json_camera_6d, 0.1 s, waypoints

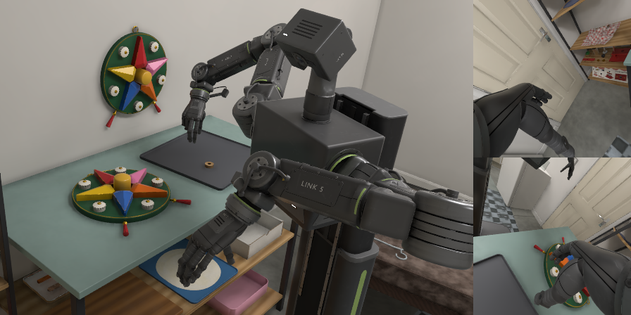R -133 -73 1634, -10 89 44, -23 40 -89, 61, tips 12 2 105, 20 76 105, 6 77 105, -9 34 56, -18 33 50. L -53 196 891, -10 89 44, 86 -15 50, 81, tips 13 10 103, 18 -89 104, 3 -90 105, -11 -90 102, -24 -88 86. Base. Camera 831, 10 -89 -44
{"right": {"position": [-0.133, -0.073, 1.634], "rotation": [0.968, 0.191, -0.162, -0.228, 0.404, -0.886], "gripper": 0.061, "thumb": [0.012, 0.002, 0.105], "index": [0.020, 0.076, 0.105], "middle": [0.006, 0.077, 0.105], "ring": [-0.009, 0.034, 0.056], "little": [-0.018, 0.033, 0.050]}, "left": {"position": [-0.053, 0.196, 0.891], "rotation": [-0.508, -0.427, 0.748, 0.855, -0.148, 0.496], "gripper": 0.081, "thumb": [0.013, 0.010, 0.103], "index": [0.018, -0.089, 0.104], "middle": [0.003, -0.090, 0.105], "ring": [-0.011, -0.090, 0.102], "little": [-0.024, -0.088, 0.086]}, "base": [0.000, 0.000, 0.000]}

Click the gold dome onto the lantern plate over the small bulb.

{"done": true}
